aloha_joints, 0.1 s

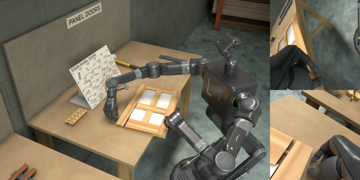R joints 83 28 -77 43 113 -69 -40, 634 -183 24, -21 16 -97, 61 79 0, 4, tips 15 33 124, 16 60 125, 6 44 74, -10 40 66, -22 40 59. L joints 62 34 -60 111 95 -78 -64, 371 30 26, 20 -16 -97, 61 79 0, 3, tips 15 -33 124, 16 -60 126, 6 -44 74, -10 -40 66, -21 -39 60. Torso joints 268. Base. Camera 935 1035 1100, -27 -78 -57, -95 32 1
[1.081, 0.597, -1.041, 1.940, 1.656, -1.367, -1.124, 0.04, 0.015, -0.033, 0.124, 0.016, -0.060, 0.126, 0.006, -0.044, 0.074, -0.010, -0.040, 0.066, -0.021, -0.039, 0.060, 1.455, 0.491, -1.338, 0.755, 1.964, -1.210, -0.697, 0.04, 0.015, 0.033, 0.124, 0.016, 0.060, 0.125, 0.006, 0.044, 0.074, -0.010, 0.040, 0.066, -0.022, 0.040, 0.059, 0.268, 0.000, 0.000, 0.000]

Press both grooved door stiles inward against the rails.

[1.067, 0.590, -1.050, 1.926, 1.640, -1.356, -1.140, 0.04, 0.014, -0.033, 0.125, 0.015, -0.060, 0.126, 0.006, -0.043, 0.074, -0.010, -0.040, 0.067, -0.021, -0.039, 0.060, 1.438, 0.494, -1.334, 0.767, 1.957, -1.195, -0.697, 0.04, 0.015, 0.033, 0.125, 0.015, 0.061, 0.126, 0.006, 0.044, 0.075, -0.010, 0.040, 0.066, -0.021, 0.040, 0.059, 0.268, 0.000, 0.000, 0.000]
